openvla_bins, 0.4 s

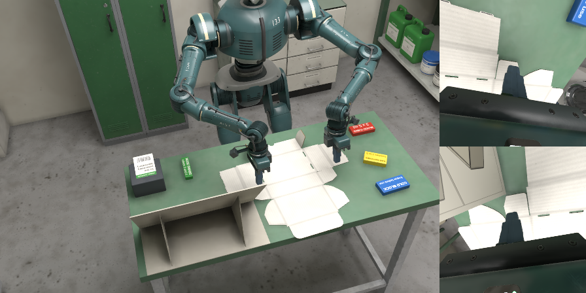R 142 123 1608, 8 82 57, -28 -53 80, 0. L 436 46 1662, 15 80 58, 28 53 -80, 0. Base. Camera 2122, -6 -71 -70

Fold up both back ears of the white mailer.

101 158 147 119 110 158 1 139 150 153 138 146 102 0 128 128 128
